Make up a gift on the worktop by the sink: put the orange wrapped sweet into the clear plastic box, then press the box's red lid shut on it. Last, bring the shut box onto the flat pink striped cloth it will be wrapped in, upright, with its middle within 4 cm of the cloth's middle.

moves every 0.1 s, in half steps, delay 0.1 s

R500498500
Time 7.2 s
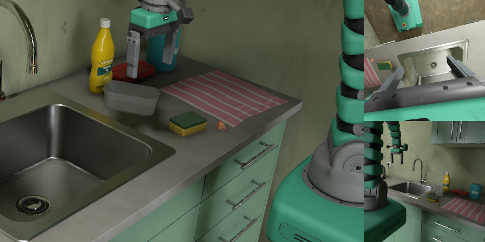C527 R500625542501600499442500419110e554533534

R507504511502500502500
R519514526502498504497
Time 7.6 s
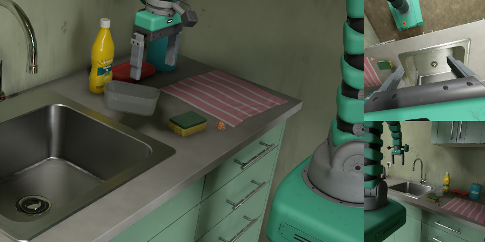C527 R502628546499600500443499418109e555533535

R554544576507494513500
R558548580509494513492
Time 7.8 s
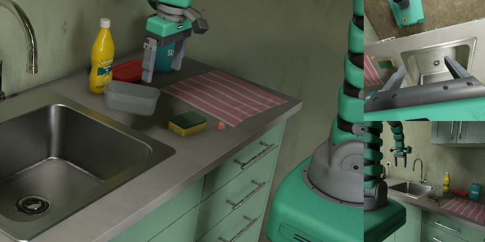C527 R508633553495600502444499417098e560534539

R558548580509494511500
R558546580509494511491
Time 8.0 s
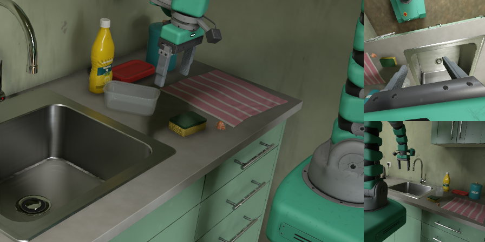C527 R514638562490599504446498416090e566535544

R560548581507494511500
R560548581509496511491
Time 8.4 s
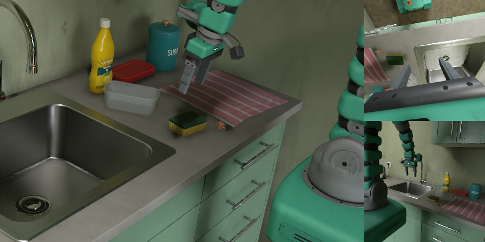C527 R526649579481598509450498413072e576539555

R560548583509494511500
R560548583509494511491
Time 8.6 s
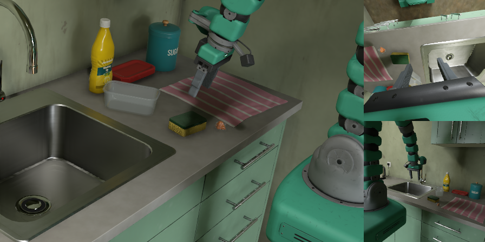C527 R532655588477597510452498412064e581543562

R562550581507494511500
R560548583509496511500
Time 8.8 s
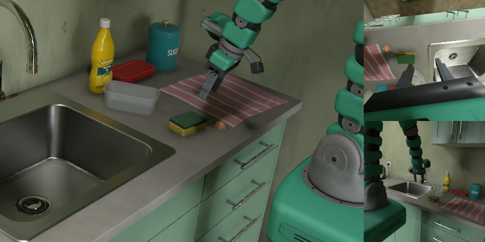C527 R538660596472595512455498411055e586546570

R560548583509496511500
R562548581509494511500
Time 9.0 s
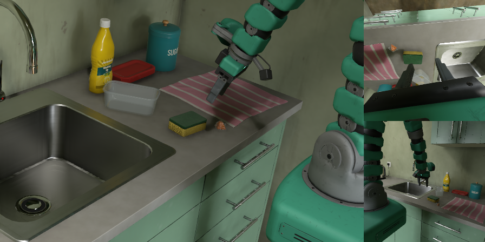C527 R544666605468594514456498410055e592551578

R562550581507494513500
R562550579507494511500
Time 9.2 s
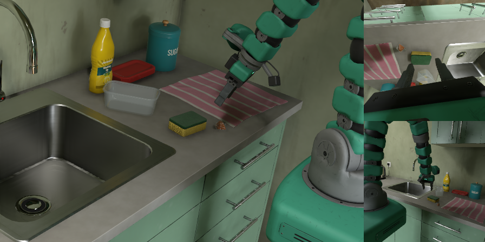C527 R551671613463592515459498409055e600556587

R554554578509496511500
R543560573509496511500
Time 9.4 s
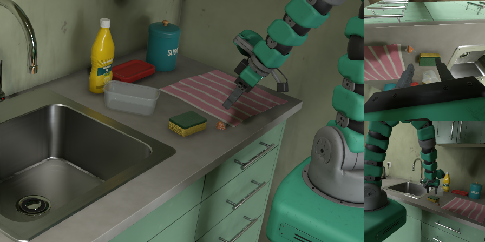C527 R556676622458589516461498408055e610563596

R524560557505496507500
R504550537
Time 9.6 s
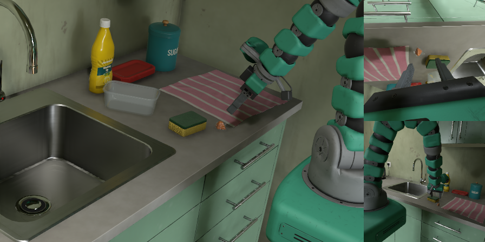C527 R560683629454587517463499407055e618572603

R492534517
R495514508
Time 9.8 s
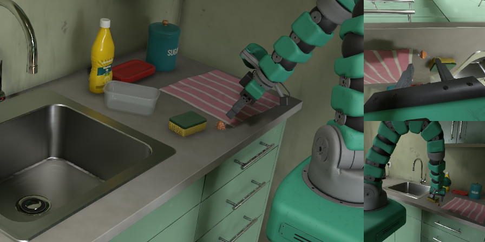C527 R560688632453587517463499407055e620578608

R500502500502502500500
hold
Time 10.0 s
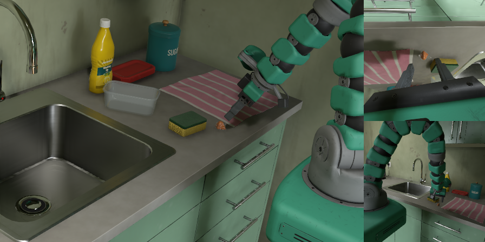C527 R559689632453587518463499407055e618579610

hold
hold
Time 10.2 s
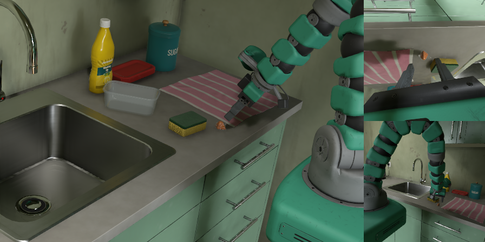C527 R559689632453586519462500407055e617579610

hold
hold
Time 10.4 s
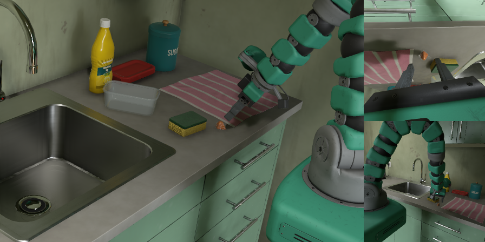C527 R559689632453587519462500407055e617579610

hold
hold
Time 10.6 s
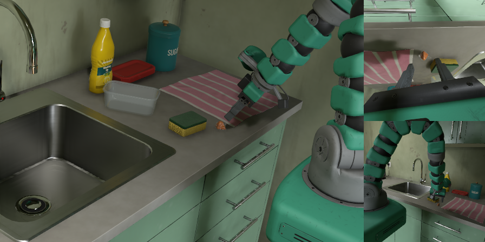C527 R559689632454587519462500407055e617579610

R494510503
R485524506
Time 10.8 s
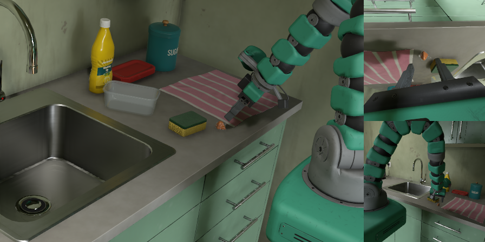C527 R559690632454587519462500407055e617579610

R477536508
R477538508
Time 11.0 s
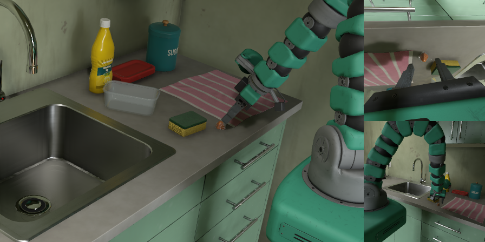C527 R557693633454587518462499407055e615581612

R481532508502500500500
R485522506
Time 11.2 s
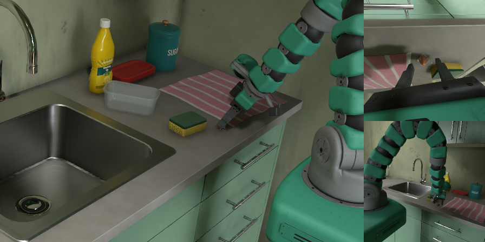C527 R555698634454587518463499407055e611585615

R494510503
hold
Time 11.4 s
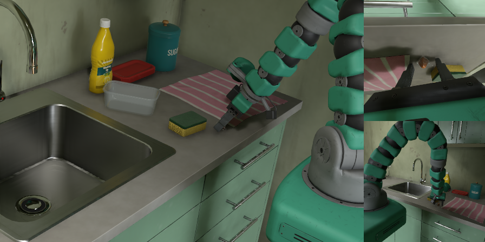C527 R554700635454587518463500407055e608587617

hold
R500498500500500500461
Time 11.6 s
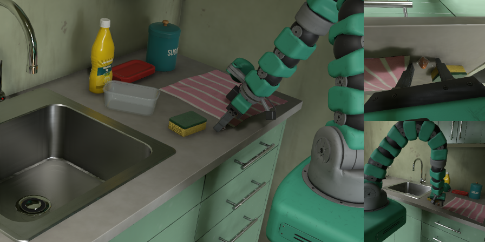C527 R553700635454587519462500407055e608587617

hold
hold
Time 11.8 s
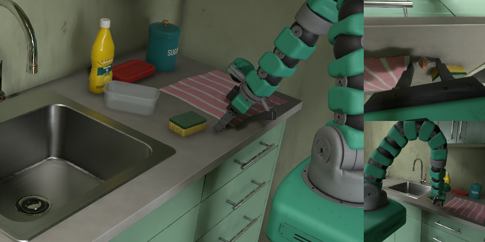C527 R553700635454587518463500407055e608587617

R500496500
hold
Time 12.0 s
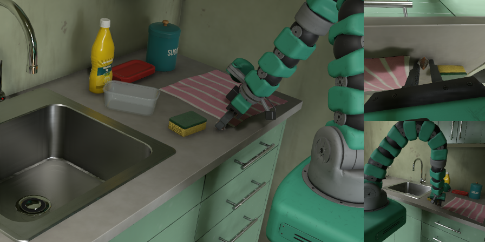C527 R553700635454587518463500407025e608587617

R500498500500500500497
hold
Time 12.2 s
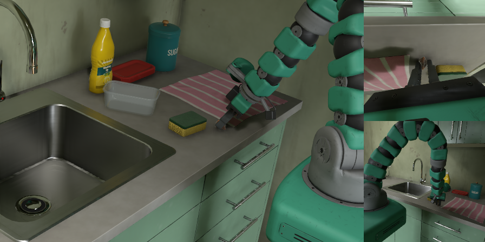C527 R553700635454587518463500407014e608587617

hold
hold
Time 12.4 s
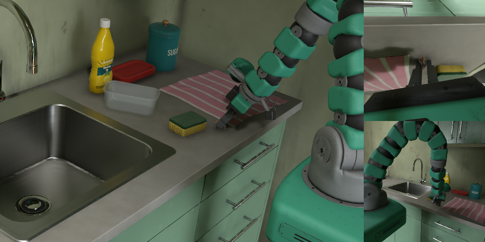C527 R553700635454587518463500407014e608587617

hold
R500478502
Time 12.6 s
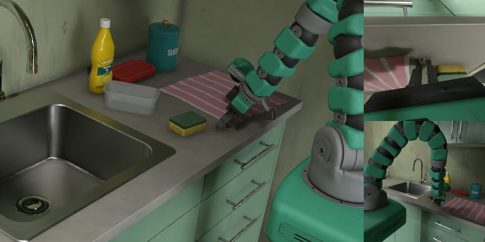C527 R553700635454587518463500407014e608587617

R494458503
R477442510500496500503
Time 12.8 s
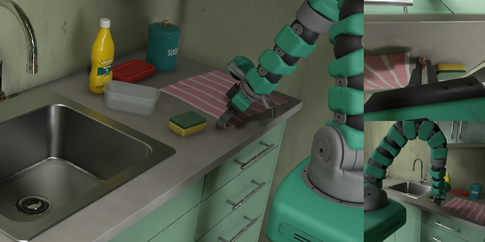C527 R553699635454587518463500407014e608586616

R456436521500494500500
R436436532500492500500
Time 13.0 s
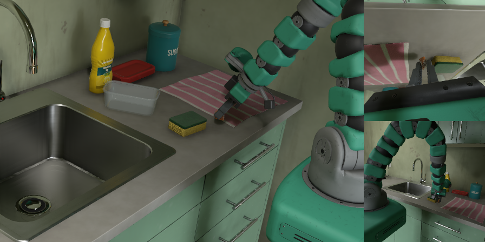C527 R551693636454587518464500407014e609582614

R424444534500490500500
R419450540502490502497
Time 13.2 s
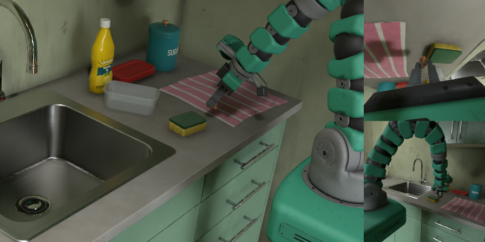C527 R542685640453587516467500406017e607579613

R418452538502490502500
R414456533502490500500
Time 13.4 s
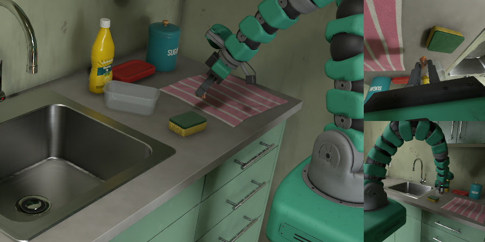C527 R534680644452587514471499404018e604579614

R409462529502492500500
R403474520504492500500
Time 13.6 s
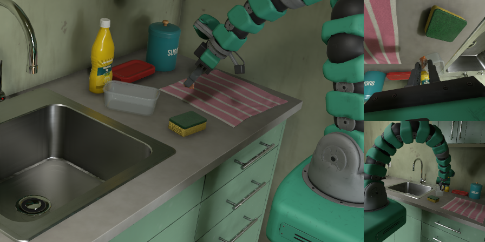C527 R525676648452587511475499403019e598580615

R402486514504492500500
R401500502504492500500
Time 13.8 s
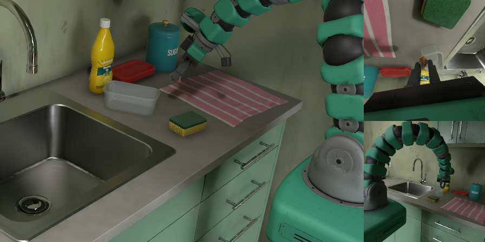C527 R515674650451587509478498402019e590581615

R408508492504492500500e409510490
R429510488504494500500e426504494
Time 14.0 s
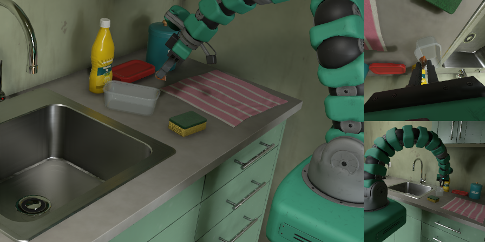C527 R504674650451587508481499402014e580583615

R453512491504496500500e446502496
R478510496
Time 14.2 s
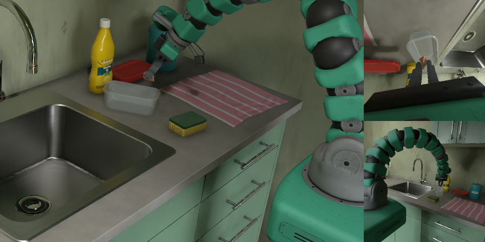C527 R497676649451587507484499401014e571583614

hold
hold
